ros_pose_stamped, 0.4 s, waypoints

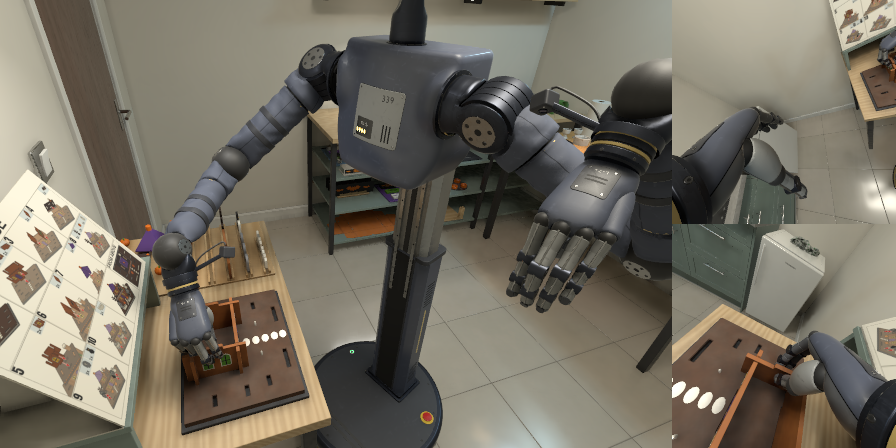R 543 -18 91, -16 9 -98, 44 90 2, 2, tips 15 39 125, 24 56 126, 6 57 125, -10 43 56, -22 42 51. L 288 426 448, 0 0 -100, -100 0 0, 96, tips 15 12 123, 21 -106 124, 4 -106 125, -13 -107 122, -28 -104 102. Base. Camera 720 514 731, -58 -61 -54, -73 68 3
right_pose: {position: {x: 0.5431, y: -0.0181, z: 0.0905}, orientation: {x: -0.222, y: -0.970, z: -0.029, w: 0.089}}
right_gripper: {position: 0.0023}
right_thumb: {thumb_x: 0.0149, thumb_y: 0.0389, thumb_z: 0.1249}
right_index: {index_x: 0.0241, index_y: 0.0558, index_z: 0.1258}
right_middle: {middle_x: 0.0062, middle_y: 0.0566, middle_z: 0.1251}
right_ring: {ring_x: -0.0101, ring_y: 0.0426, ring_z: 0.0559}
right_little: {little_x: -0.0220, little_y: 0.0423, little_z: 0.0508}
left_pose: {position: {x: 0.2877, y: 0.4263, z: 0.4476}, orientation: {x: 0.707, y: -0.707, z: 0.000, w: 0.000}}
left_gripper: {position: 0.0960}
left_thumb: {thumb_x: 0.0150, thumb_y: 0.0120, thumb_z: 0.1231}
left_index: {index_x: 0.0211, index_y: -0.1057, index_z: 0.1242}
left_middle: {middle_x: 0.0040, middle_y: -0.1062, middle_z: 0.1253}
left_ring: {ring_x: -0.0126, ring_y: -0.1069, ring_z: 0.1215}
left_little: {little_x: -0.0282, little_y: -0.1044, little_z: 0.1022}
base: {forward: 0.0000, left: 0.0000, turn_left: 0.000}

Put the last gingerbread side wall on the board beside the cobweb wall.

right_pose: {position: {x: 0.5434, y: -0.0185, z: 0.0901}, orientation: {x: -0.223, y: -0.970, z: -0.028, w: 0.089}}
right_gripper: {position: 0.0070}
right_thumb: {thumb_x: 0.0148, thumb_y: 0.0362, thumb_z: 0.1251}
right_index: {index_x: 0.0243, index_y: 0.0591, index_z: 0.1258}
right_middle: {middle_x: 0.0064, middle_y: 0.0598, middle_z: 0.1252}
right_ring: {ring_x: -0.0104, ring_y: 0.0424, ring_z: 0.0562}
right_little: {little_x: -0.0216, little_y: 0.0424, little_z: 0.0506}
left_pose: {position: {x: 0.2879, y: 0.4260, z: 0.4476}, orientation: {x: 0.707, y: -0.707, z: 0.000, w: 0.000}}
